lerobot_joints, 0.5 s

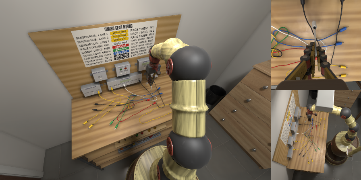R joints 19 11 23 84 0 61 -18, 593 -194 159, 1 0 -100, -3 -100 0, 3. Torso joints 66. Base. Head -22 48. Camera 50 160 777, 62 -25 -74, -37 -93 0
{"j1.pos": 19.2, "j2.pos": 11.3, "j3.pos": 23.0, "j4.pos": 83.9, "j5.pos": 0.4, "j6.pos": 61.1, "j7.pos": -17.9, "grip.pos": 2, "t1.pos": 66.4, "forward.pos": 0.0, "left.pos": 0.0, "turn_left.pos": 0.0, "pan.pos": -21.7, "tilt.pos": 47.8}

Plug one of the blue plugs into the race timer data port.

{"j1.pos": 25.8, "j2.pos": 9.3, "j3.pos": 23.5, "j4.pos": 86.1, "j5.pos": -0.1, "j6.pos": 60.8, "j7.pos": 18.0, "grip.pos": 0, "t1.pos": 66.4, "forward.pos": 0.1, "left.pos": 0.0, "turn_left.pos": 0.0, "pan.pos": -21.5, "tilt.pos": 47.9}
